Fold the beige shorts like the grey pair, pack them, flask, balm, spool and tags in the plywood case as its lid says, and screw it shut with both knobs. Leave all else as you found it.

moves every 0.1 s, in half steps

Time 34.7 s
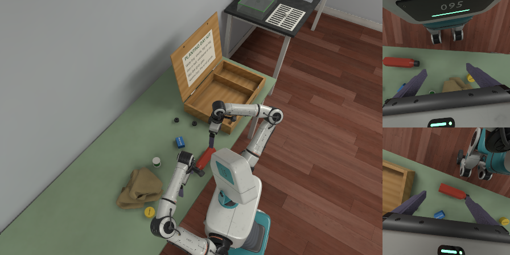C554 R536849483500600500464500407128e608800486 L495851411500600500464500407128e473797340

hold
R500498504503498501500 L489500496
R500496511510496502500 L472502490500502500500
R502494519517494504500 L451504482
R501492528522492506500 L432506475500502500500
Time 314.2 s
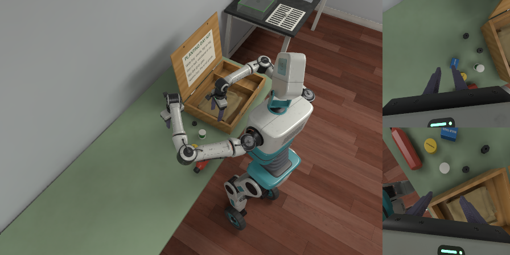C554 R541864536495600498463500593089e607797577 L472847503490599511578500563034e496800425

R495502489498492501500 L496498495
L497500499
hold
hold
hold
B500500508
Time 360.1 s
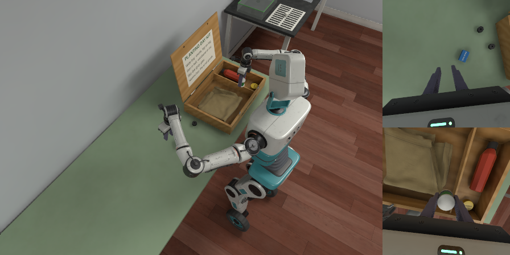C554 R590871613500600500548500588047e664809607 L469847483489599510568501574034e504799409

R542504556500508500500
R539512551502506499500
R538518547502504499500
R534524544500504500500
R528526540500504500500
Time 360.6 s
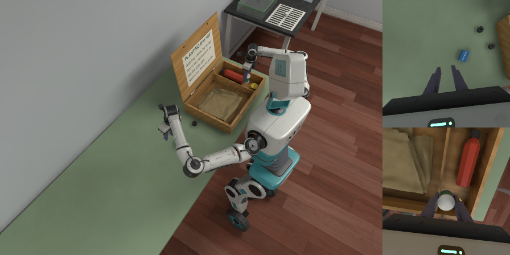C554 R600875625500600500552500585047e672811605 L469847483489599510568501574034e504800409

R522520530502504499500
R517514519
R508508509
hold
hold
hold
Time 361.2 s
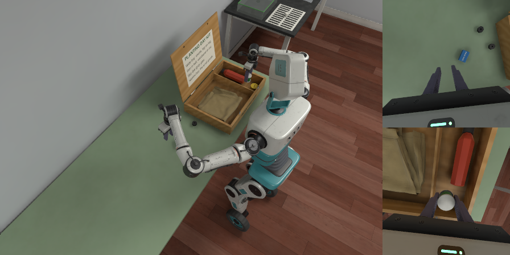C554 R603879630500600501554499584047e674812605 L469847483489599510568501574034e504800409

hold
R498506501
R499514503498500501500
R500522504
R500528504
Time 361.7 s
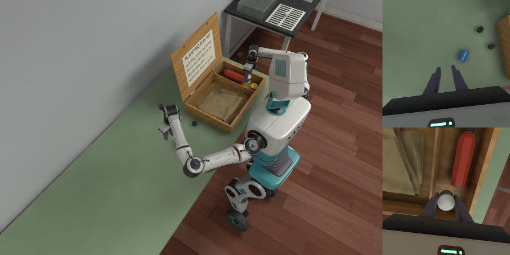C554 R603882630500600500554500584047e674813605 L469847483489599510568501574034e504800409

R499530503
R501532502
R500534500
R500534500
R500534500
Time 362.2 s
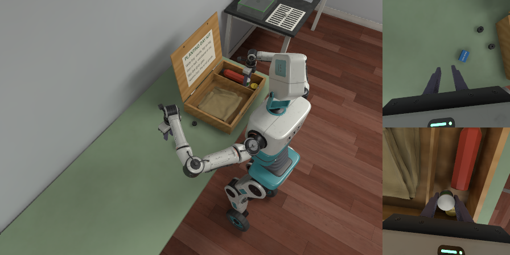C554 R603892631500600500554500584047e673816605 L469847483489599510568501574034e504800409

R500532500501500502500
R500530500
R500528500
R500522500
R500516500
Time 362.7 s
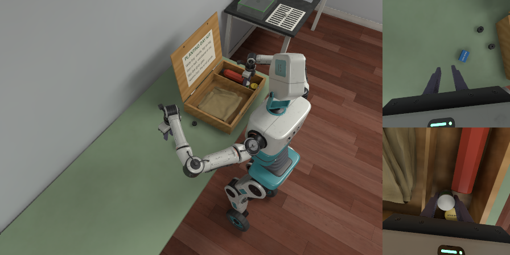C554 R603899631500600500554500584047e673818605 L469847483489599510568501574034e504800409

hold
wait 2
R500500500500500500510
R500500500500500500509
hold
hold
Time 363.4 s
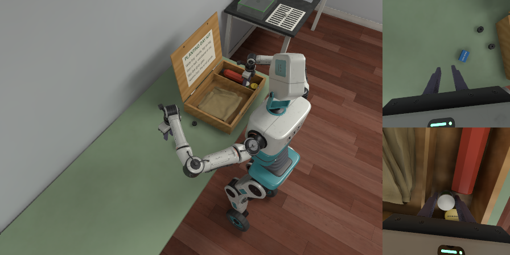C554 R603900631499600500554500584057e673818605 L469847483489599510568501574034e504800409

hold
hold
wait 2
R500486500
R500470500
R500456500
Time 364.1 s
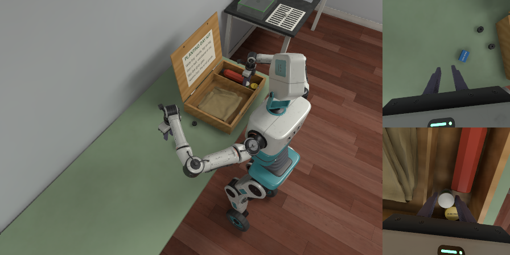C554 R603895631499600500554500584056e673818605 L469847483489599510568501574034e504800409

R500446500499502498500
R500442500e501474502
R497442499e496478502
R500452500e498488501
R500468500e496492502
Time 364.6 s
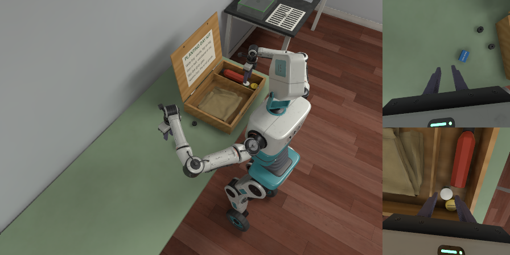C554 R603881631500600500555500584056e673813605 L469847483489599510568501574034e504799409

R500484500e500496500
Re499494503
hold
hold
R494494496
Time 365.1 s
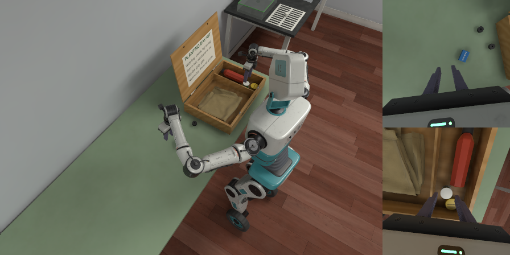C554 R603880631500600500555500584056e673811605 L469847483489599510568501574034e504800409

R488488492500498500500
R481482486500496500500
R477476482500496500500
R471474478500496500500
R466474476500496500500
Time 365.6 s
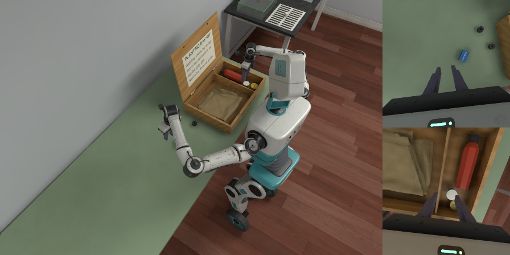C554 R596874626500600500552500586056e670810606 L469847483489599510568501574034e504800409

R462480473500496500500
R461486471500496500503
R458494468500494500500
R455498467500492500506
R455500465500490500500
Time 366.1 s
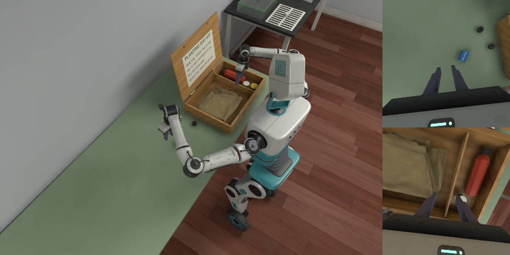C554 R586871618500600500547500588062e660809607 L469847483489599510568501574034e504800409

R451500462498490501504
R449500461498490501500
R448500459500490500503
R444502456500490500500
R442502455501490502503
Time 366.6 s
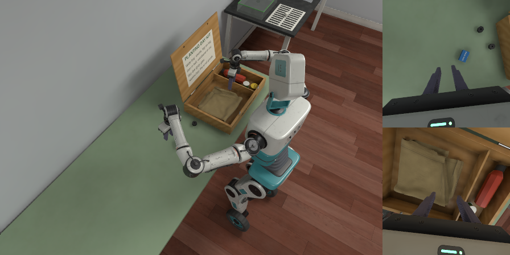C554 R570871605501600500537500593072e646809607 L469847483489599510568501574034e504800409

R441500454501490502500
R440500452500492500504
R437502449500490500500
R434502448500490500503
R431500445500490500500
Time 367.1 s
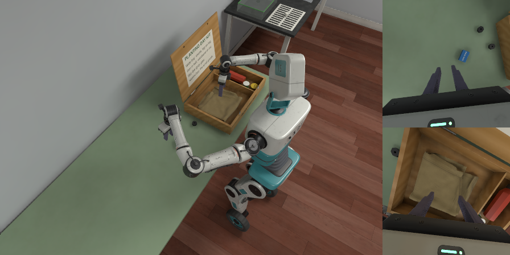C554 R554871593501600500530500596079e628809602 L469847483489599510568501574034e504800409

R430500443499490503503
R427502442499490503500e432492464
R425502441501490502504
R421500438501490502500
R420502436500492500500
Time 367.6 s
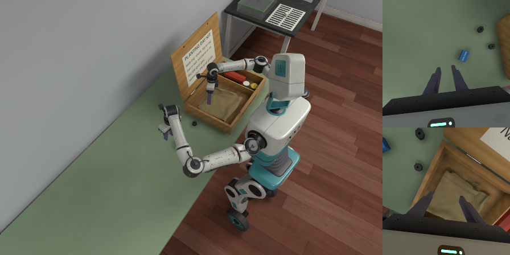C554 R531872574500600499520500598086e607808590 L469847483489599510568501574034e504800409

R423502437500492500500
R430502443501492502504
R444502455501492502500
R457502466501494502500
R477502482
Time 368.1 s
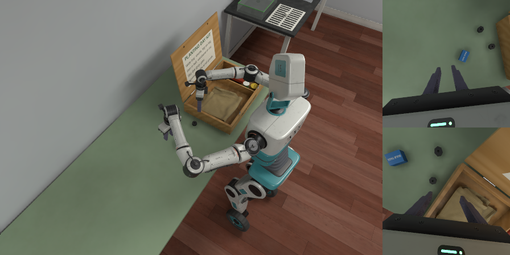C554 R516872561501600500513500599090e590808571 L468847483489599510568501574034e504800409

hold
hold
hold
hold
B500500504
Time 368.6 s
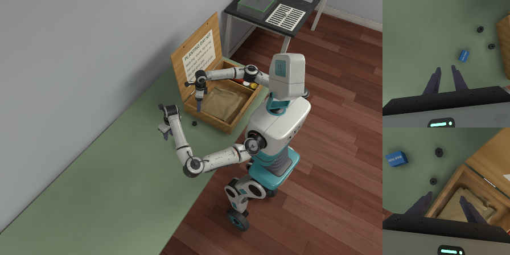C554 R515872561500600500513500599090e590808571 L469847483489599510567501574034e504800409

B500500515
B500500531
R498498496 L498500496 B500500546
L500500496 B500500557
R498500496 L501500497 B500500564
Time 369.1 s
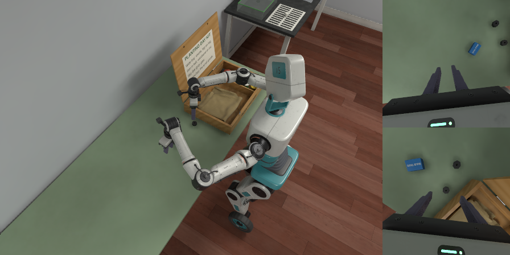C554 R505872546500600500500500600090e577808565 L469847462487599508557501582034e514800393

R499500498 B500500567
B500500564
L500500500 B500500557
B500500547
R499500503 B500500534
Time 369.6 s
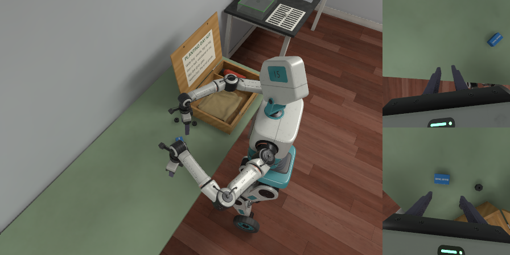C554 R492872514500600500475500597090e558808551 L478847424486599505535500594034e536800370

R499500503 L499500503 B500500518
hold
R502500504 L500500504
hold
R500500500
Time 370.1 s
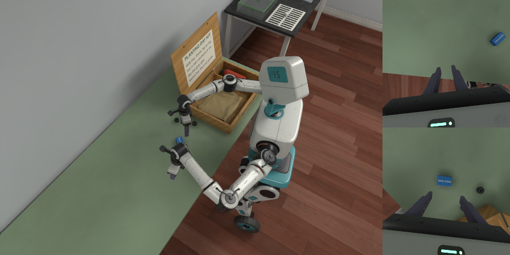C554 R491872513500600500474500596090e556808550 L478847422486599504534501594034e539800368

hold
hold
hold
R496508495
R490520491499498503500
R484530487498498505500
